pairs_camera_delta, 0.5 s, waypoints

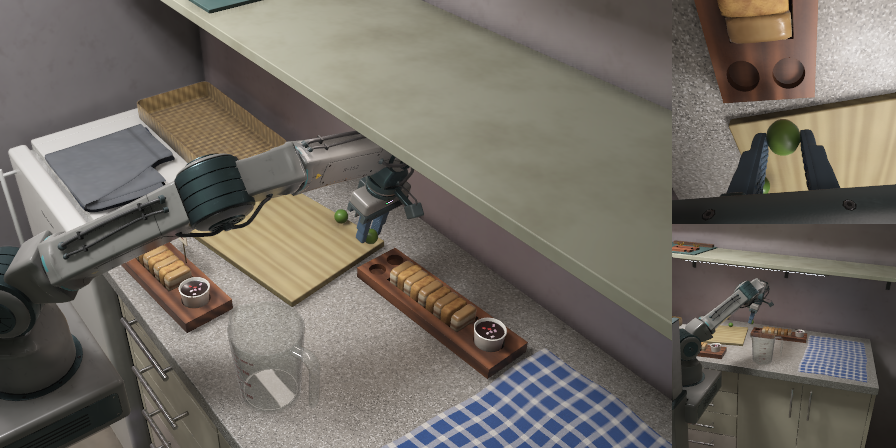R 64 15 1468, -17 66 73, -76 38 -53, 28. Base. Camera 979, 0 -80 -60

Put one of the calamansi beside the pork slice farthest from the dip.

position x=+52 y=+26 z=+18 rotation rx=+0.0 ry=+1.2 rz=+0.3 grip=-1 | base forward=+0 left=+0 turn_left=+0.0
